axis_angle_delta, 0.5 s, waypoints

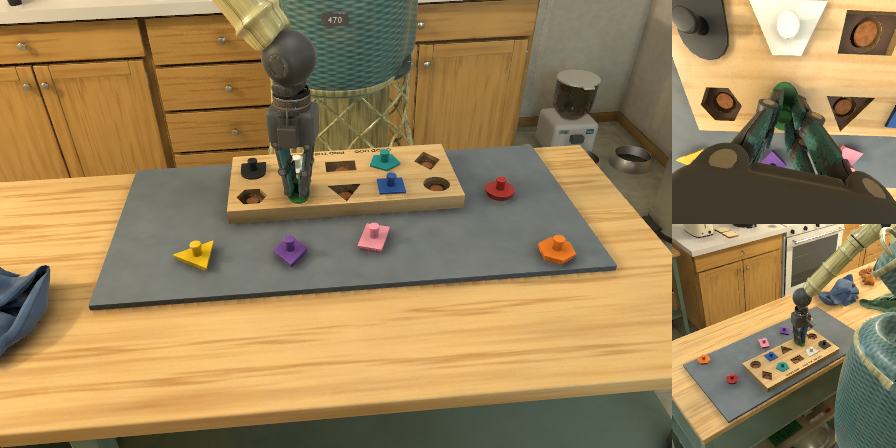R 620 -60 69, 0 -1 -100, 14 99 -1, 14. Base. Camera 1520 51 645, -80 -4 -60, -3 100 -2

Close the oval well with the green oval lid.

position: 0.0 0.1 0.0; rotation: 0.53 0.84 -0.10 0.1; gripper: 3.6
base: 0.0 0.0 0.0
